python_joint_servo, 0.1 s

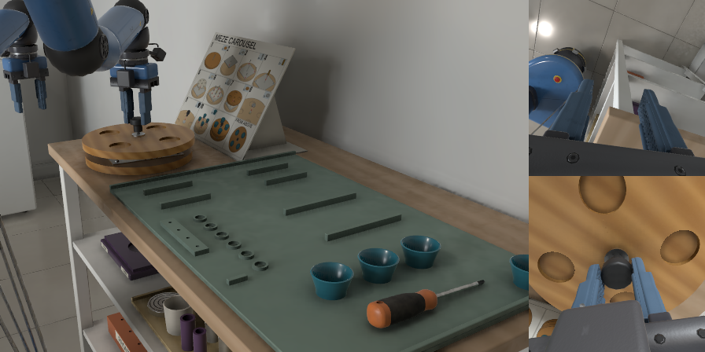R joints -38 28 73 0 -100 -165, 489 106 97, 0 0 -100, -39 92 0, 32. L joints 36 10 96 0 -107 -131, 416 457 82, 0 0 -100, 100 -9 0, 50. Torso joints 818. Base. Camera -294 -987 429, 70 63 -34, 67 -74 0
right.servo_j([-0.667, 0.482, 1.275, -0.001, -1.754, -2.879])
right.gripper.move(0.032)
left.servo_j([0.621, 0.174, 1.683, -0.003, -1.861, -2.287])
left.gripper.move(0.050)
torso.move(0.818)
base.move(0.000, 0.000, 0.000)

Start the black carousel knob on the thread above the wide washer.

right.servo_j([-0.666, 0.480, 1.277, -0.003, -1.756, -2.879])
right.gripper.move(0.000)
left.servo_j([0.620, 0.174, 1.684, -0.003, -1.861, -2.287])
